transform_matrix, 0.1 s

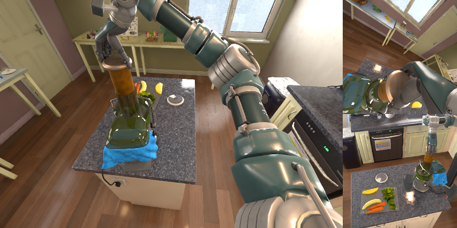R 630 -90 507, -3 -1 -100, 76 65 -3, 89, tips 14 -10 124, 21 94 125, 4 94 126, -13 93 122, -28 99 105. Base. Head -28 45. Camera 127 -43 724, 62 -33 -71, -47 -88 0
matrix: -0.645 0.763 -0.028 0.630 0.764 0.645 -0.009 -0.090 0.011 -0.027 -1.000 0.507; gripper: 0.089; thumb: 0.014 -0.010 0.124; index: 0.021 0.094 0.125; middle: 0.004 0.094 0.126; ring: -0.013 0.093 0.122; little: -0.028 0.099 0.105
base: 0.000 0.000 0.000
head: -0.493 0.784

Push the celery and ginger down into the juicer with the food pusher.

gripper: 0.074; thumb: 0.017 0.039 0.125; index: 0.020 0.062 0.124; middle: 0.005 0.080 0.125; ring: -0.012 0.086 0.122
